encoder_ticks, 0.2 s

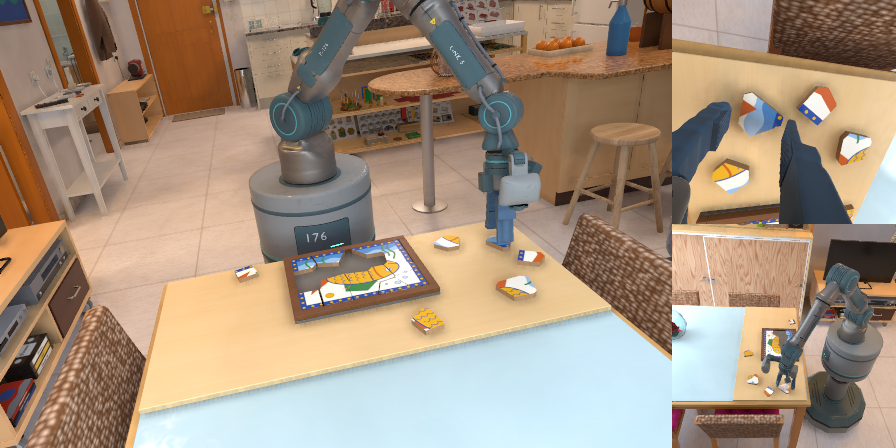R joints -40 36 106 -14 32 152, 485 336 797, 17 -3 -98, 97 -18 18, 63. Torso joints 81. Base. Camera 1309 -118 1295, -89 12 -43, 19 98 -11
1594,2458,3251,1883,2416,3781,63,81,0,0,2048

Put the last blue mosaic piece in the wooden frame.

1593,2470,3254,1871,2401,3797,63,81,0,0,2048
